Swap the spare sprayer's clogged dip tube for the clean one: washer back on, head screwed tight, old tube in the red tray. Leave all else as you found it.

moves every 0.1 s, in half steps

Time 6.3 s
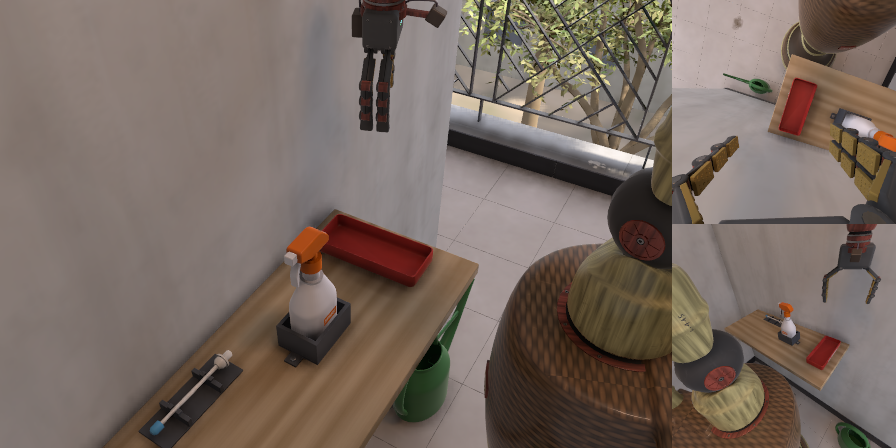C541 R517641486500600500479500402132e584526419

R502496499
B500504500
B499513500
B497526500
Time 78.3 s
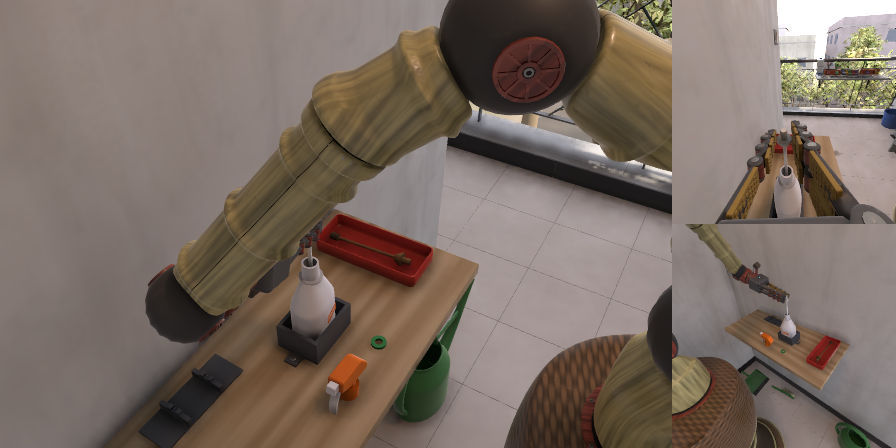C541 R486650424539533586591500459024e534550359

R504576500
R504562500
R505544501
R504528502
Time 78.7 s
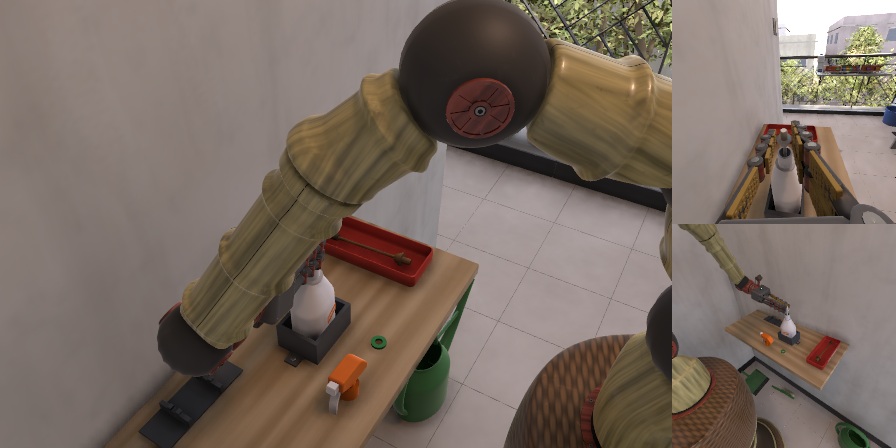C541 R487662423539533586591500459024e527557360

R503512501
R503502501
hold
hold
R503500501
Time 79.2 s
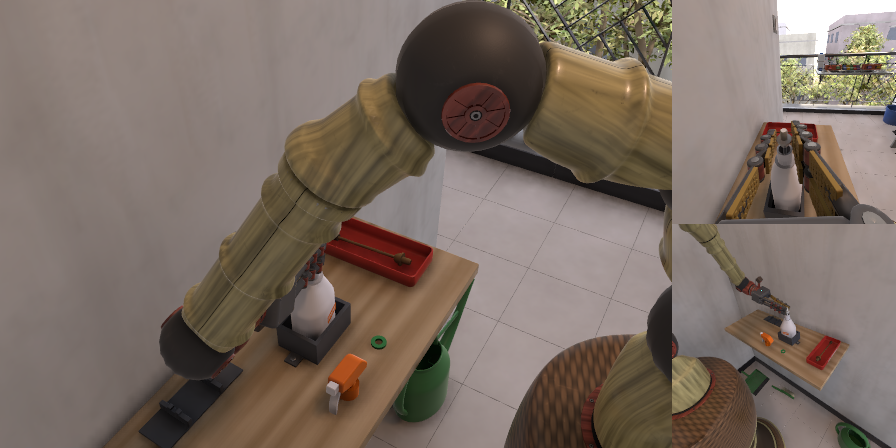C541 R487663423538533586591500459024e526558360

R503504501
R504508500
R504508500
R503510498
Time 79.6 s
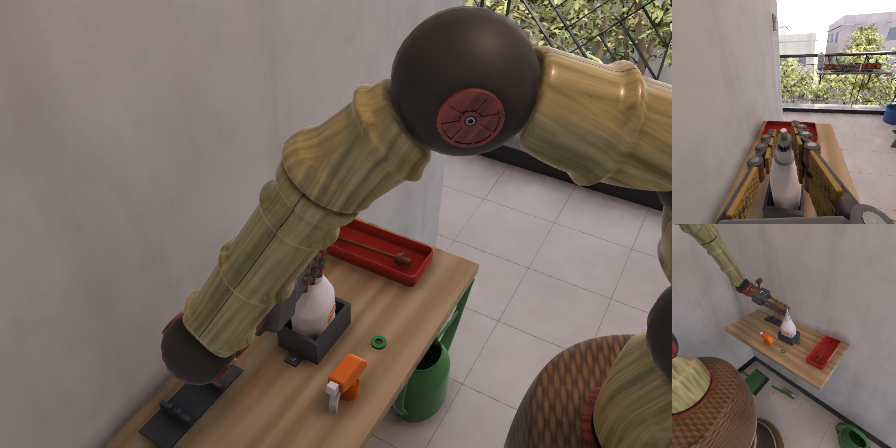C541 R487665423539533586591500459024e525559360

R504510500
R503510501
R501510502
R504498502
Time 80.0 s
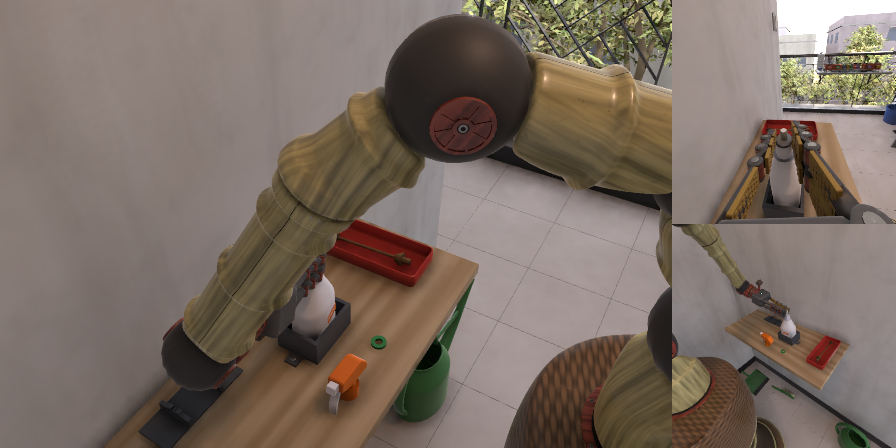C541 R487667423539532586591500459024e524560360

hold
R504494502
hold
hold
hold
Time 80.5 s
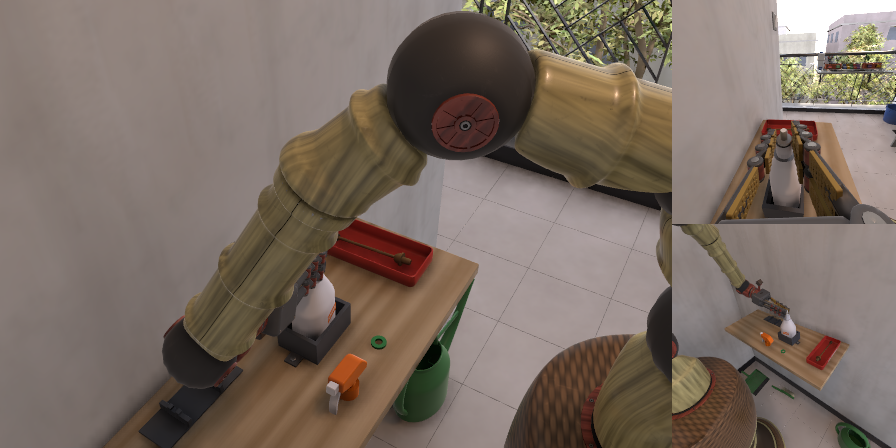C541 R487667423539533586591500459024e525560360

R503496501500500500512
hold
hold
hold
hold
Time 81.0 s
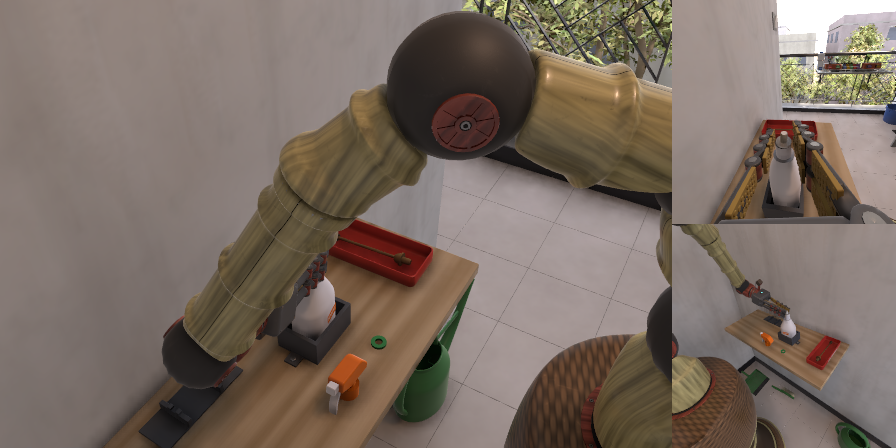C541 R487667423539533586591500459032e525560360

hold
hold
R499490491
R495478480
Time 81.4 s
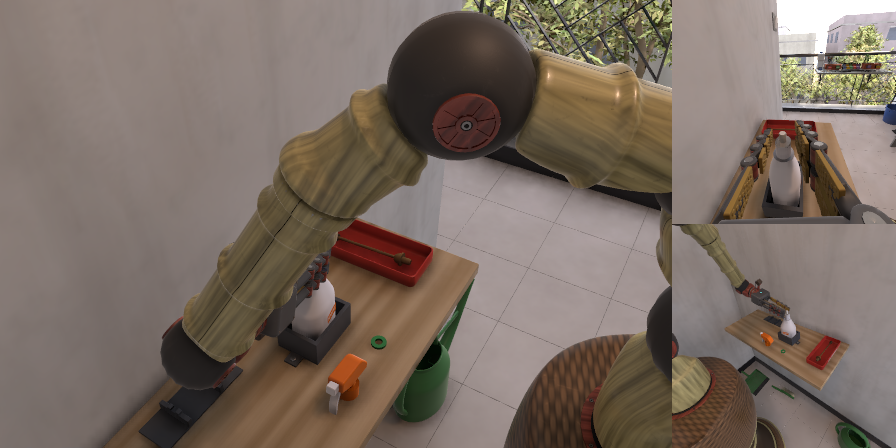C541 R487666422539533586591500459036e525560359

R495468464
R503468452498500501503
R520482454493502504503
R537500465485504506503
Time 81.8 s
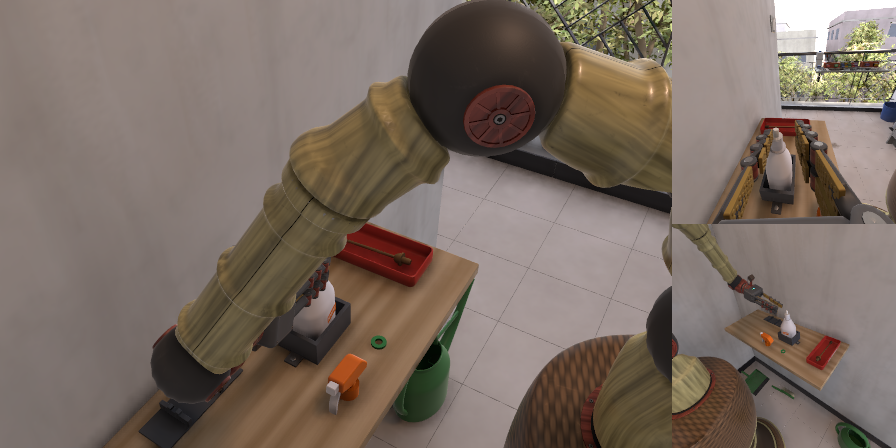C541 R488662412538536585591500459036e528556355

R547518482476506511503
R546526492470508515503
R544528496466508517500
R541528495465508515500
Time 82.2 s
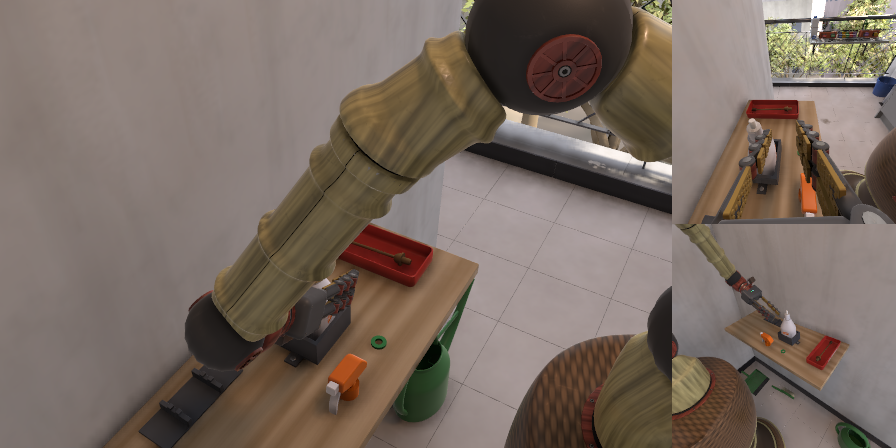C541 R497667410537556574589500455039e538548357

R541528495466508517500
R540528498464508518500
R539530500465508520500
R536532502465506520500
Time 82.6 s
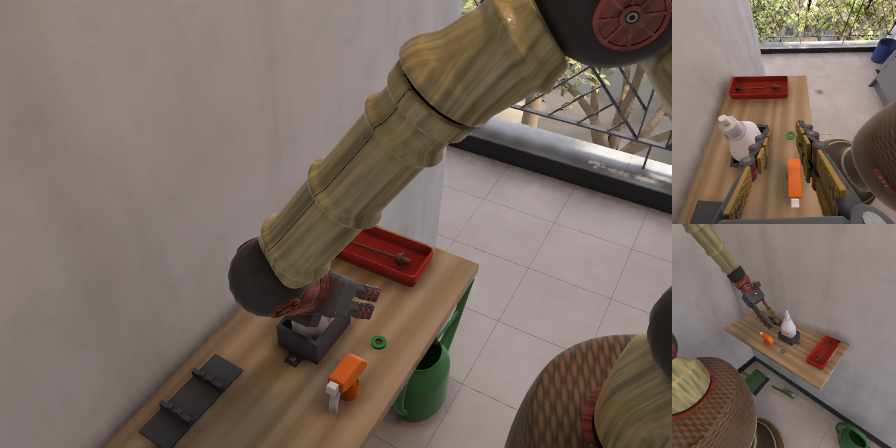C541 R505674410532576556586500450039e549542361

R535534505467506519500
R532536507467508519500
R528536512467508519500
R524538514466508522500
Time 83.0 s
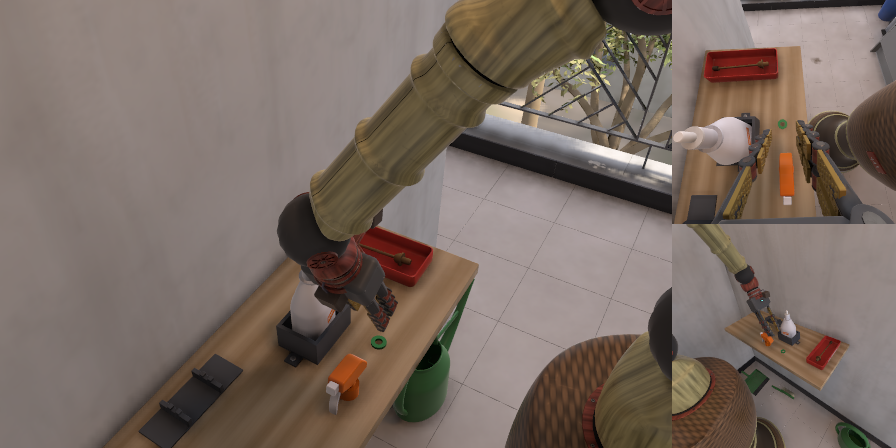C541 R510682411523591535584500446039e558538366

R521538516467506523500
R518538520469506522500
R515536522471506521500
R512536521471506521500
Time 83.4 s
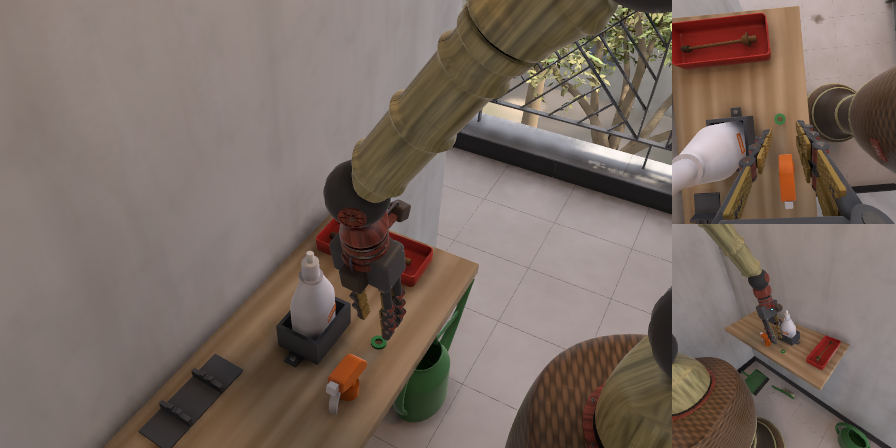C541 R513690415510599513581500441039e562538373

R509536523476506518500
R509538525480504514500
R508534521487502510500
R507526517494502506500
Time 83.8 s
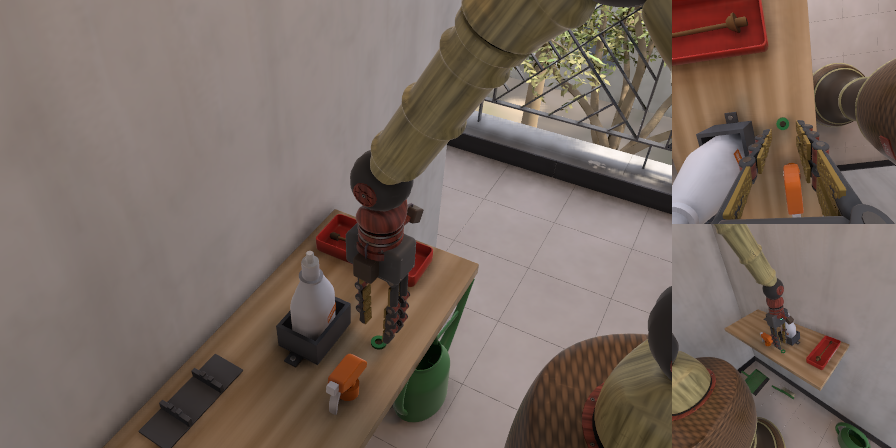C541 R514697419501600501579500439039e560540383

R507514508
R504502502501500502500
hold
hold
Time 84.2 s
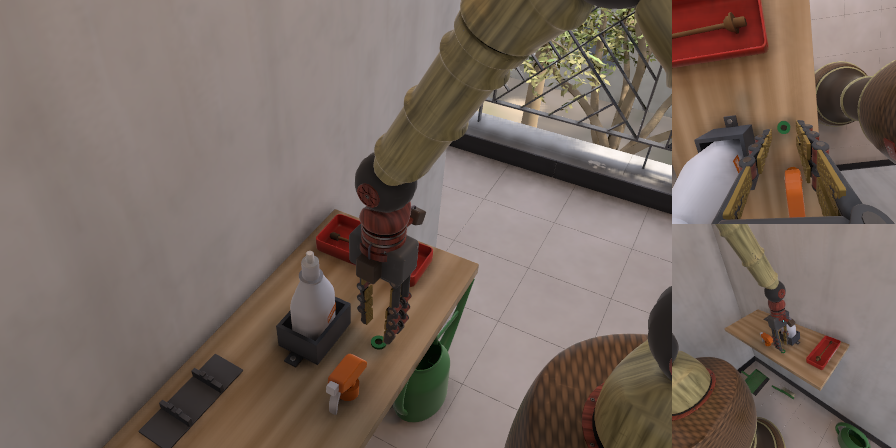C541 R515699421500600500579500439039e560541385

hold
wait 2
R501498497
R500496496
hold
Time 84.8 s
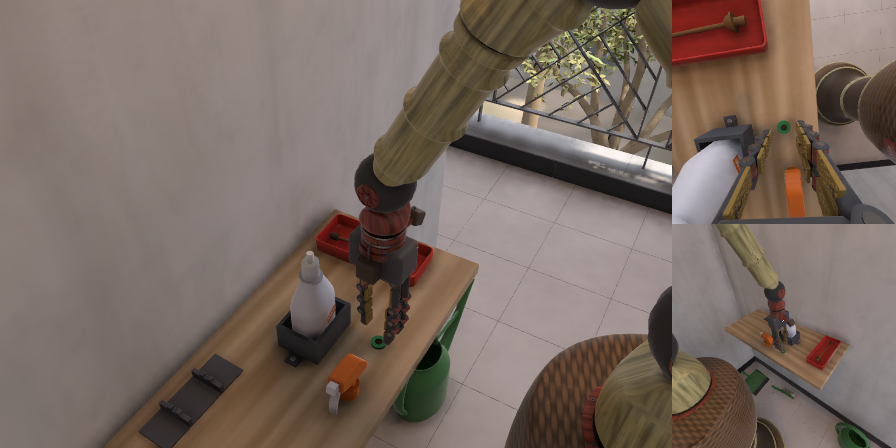C541 R515699420500600500579500439039e559541384

R501496497
hold
hold
R502508499
R502522499
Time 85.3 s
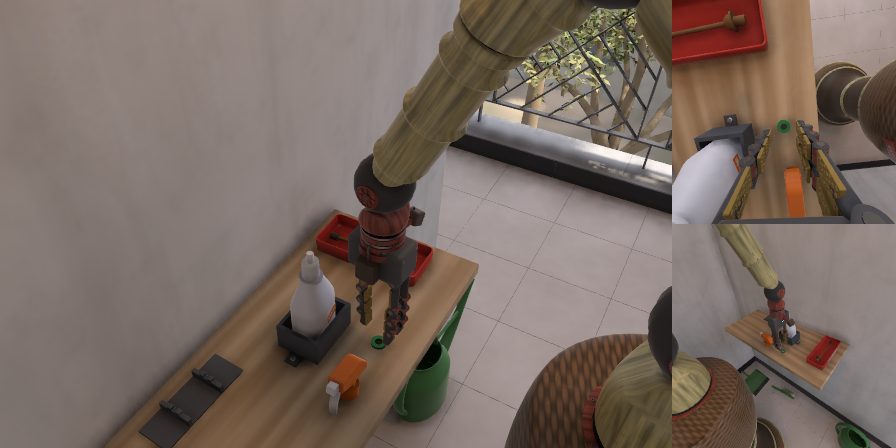C541 R514699420500600500579500439039e559542385

R502534499
R502538499
R502532499
R502520499500500500500
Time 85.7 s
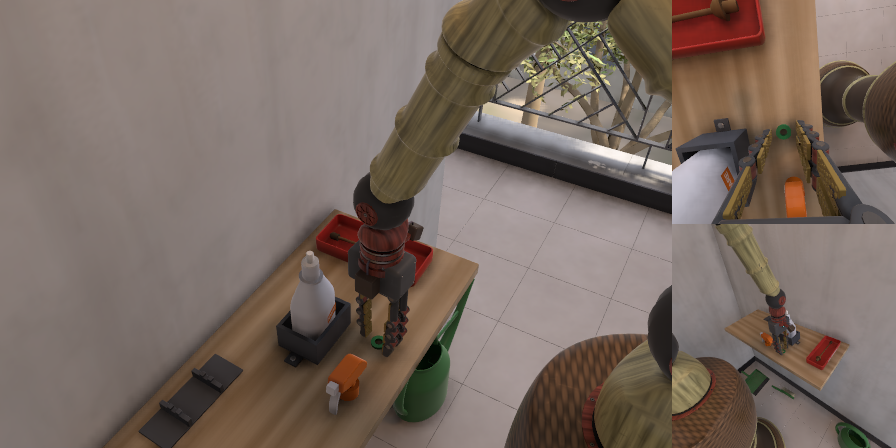C541 R514707420500600500579500439039e555546388

R502508499
hold
hold
R502496499500500500483
hold
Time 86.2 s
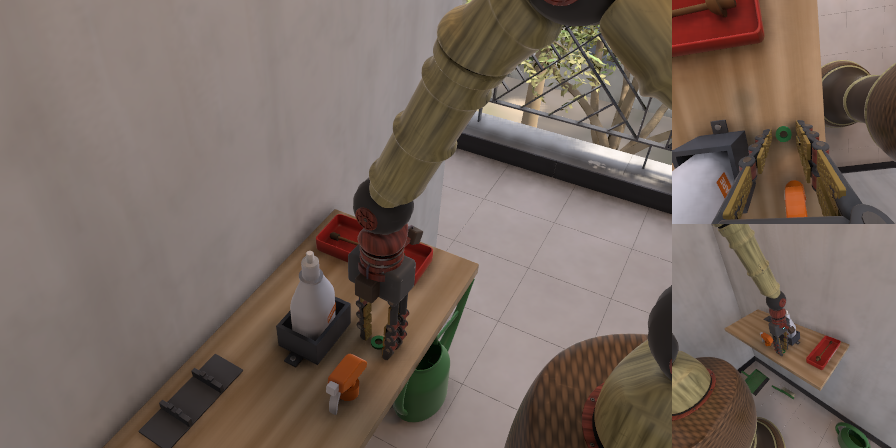C541 R515708420500600500579500439039e554547389

hold
hold
hold
hold
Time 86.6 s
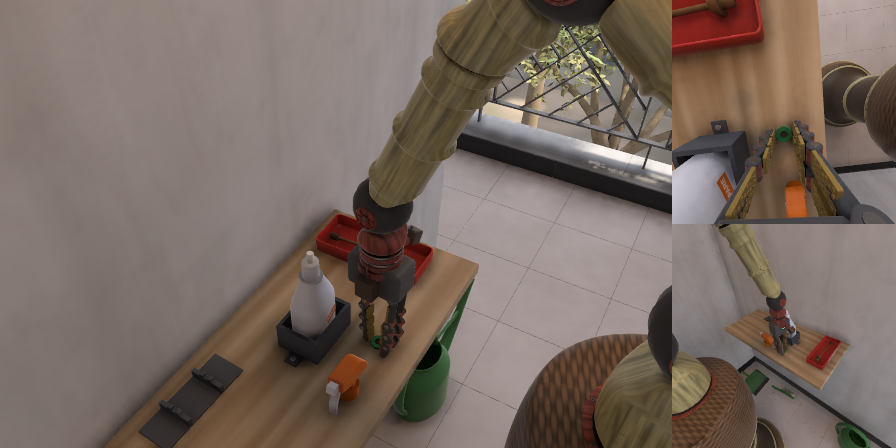C541 R515708420500600500579500439024e554547389

hold
hold
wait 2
R501480497
R501458497
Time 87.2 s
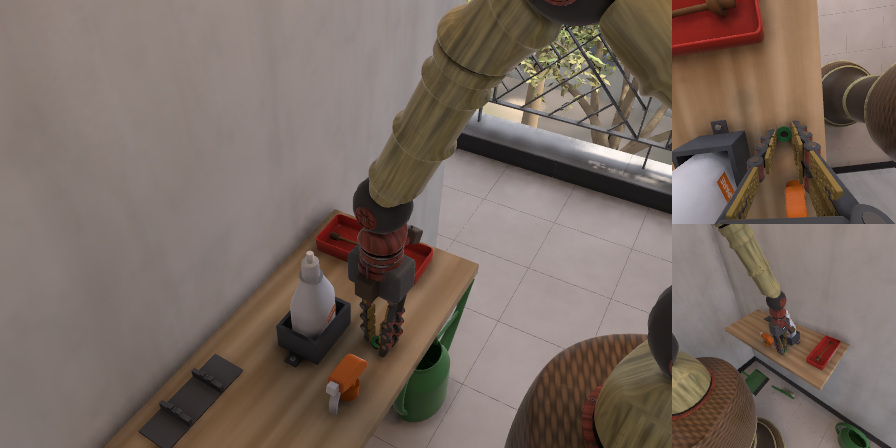C541 R515708420501600500579499439024e554546388

R502428499
R503408498
R502392499
R497386499
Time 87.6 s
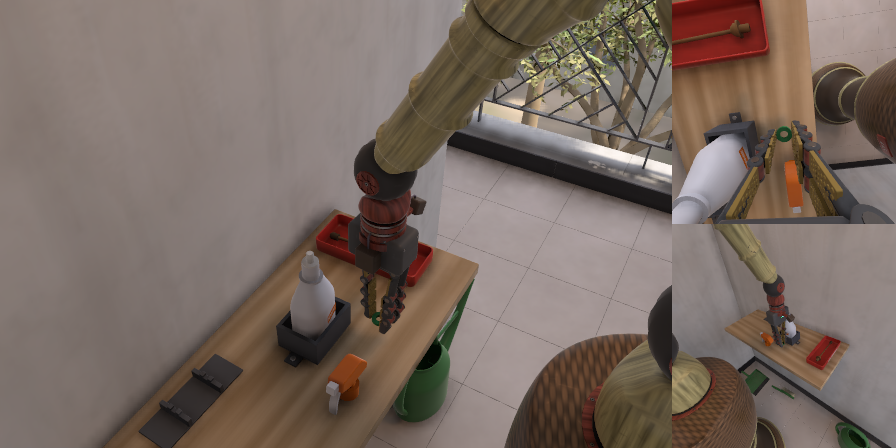C541 R515691420500600500579500439024e564537381

R485384502
R469388506499498498500
R450396510
R435406515
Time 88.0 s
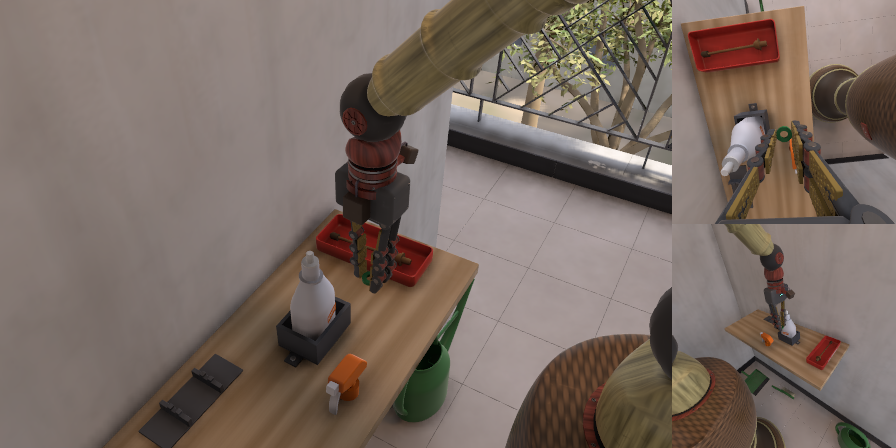C541 R509669421500600500580500440024e572530373

R427418517
R424430516498498501500
R434446513
R444462511
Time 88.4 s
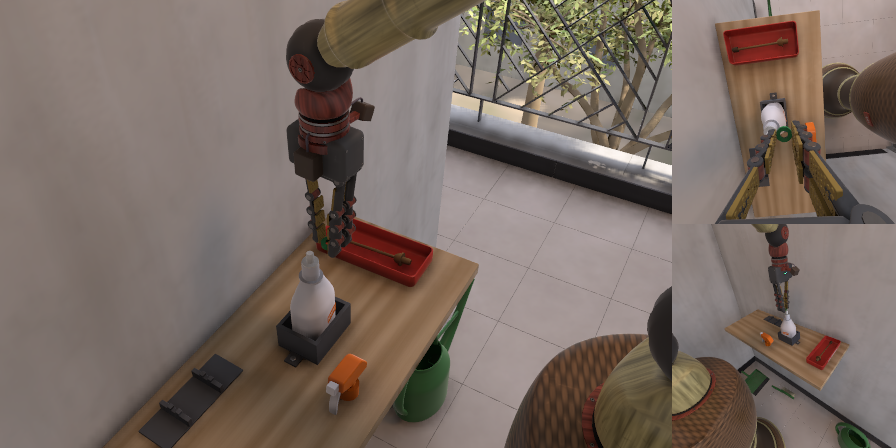C541 R494655425500600500580499440024e568530374

R463486508
R477502504
hold
hold
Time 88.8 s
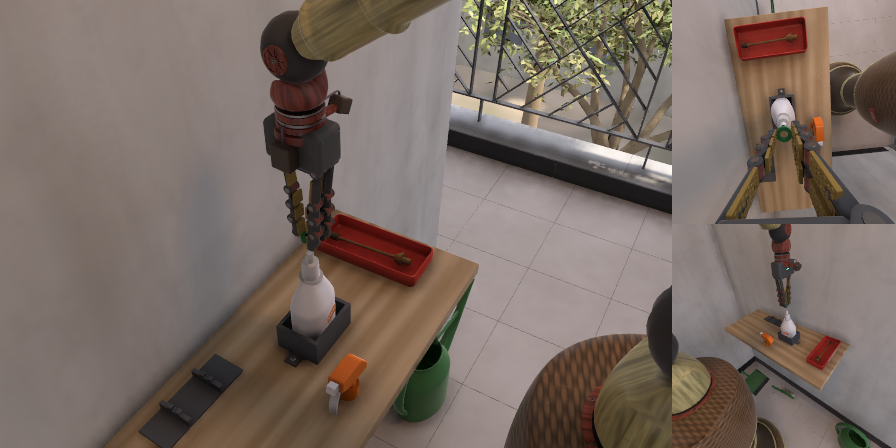C541 R488654426500600499580499440024e564531376

hold
hold
R502498499
R500502500
